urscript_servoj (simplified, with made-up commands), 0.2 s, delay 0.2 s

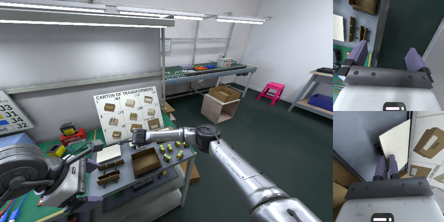R joints 78 37 -88 81 -130 70 -19, 693 -264 45, 51 -18 -84, 79 -28 54, 10. L joints 90 24 -72 101 -79 85 -26, 485 -9 253, -4 -41 -91, -97 24 -6, 94. Torso joints 382. Base. Camera 225 -61 610, 61 -57 -55, -69 -73 0
right: servoj([1.3581, 0.6480, -1.5349, 1.4099, -2.2654, 1.2194, -0.3372])
right: rq_move(229)
left: servoj([1.5690, 0.4107, -1.2502, 1.7546, -1.3813, 1.4792, -0.4588])
left: rq_move(0)
set_torso([0.382])
set_base([0.000, 0.000, 0.0000])

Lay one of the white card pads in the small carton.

right: servoj([1.3596, 0.6746, -1.5519, 1.4934, -2.4458, 1.2029, -0.2230])
right: rq_move(238)
set_base([0.000, 0.000, -0.0001])
